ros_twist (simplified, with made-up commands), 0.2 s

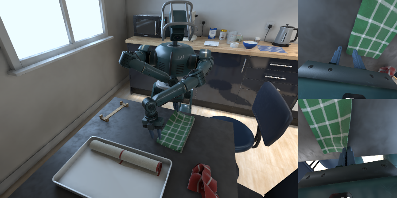R 301 83 49, 3 20 -98, -13 -97 -21, 3. L 559 6 30, 4 21 -98, 12 97 22, 34. Base. Camera 1214 147 705, -81 -23 -54, -27 96 0

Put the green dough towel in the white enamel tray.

right_twist: {linear: {x: 0.000, y: 0.000, z: 0.000}, angular: {x: 0.00, y: 0.00, z: 0.00}}
right_gripper: {position: 0.000}
left_twist: {linear: {x: 0.001, y: 0.018, z: 0.069}, angular: {x: -0.45, y: 0.07, z: 0.00}}
left_gripper: {position: 0.034}
cmd_vel: {linear: {x: 0.000, y: 0.000}, angular: {z: 0.00}}
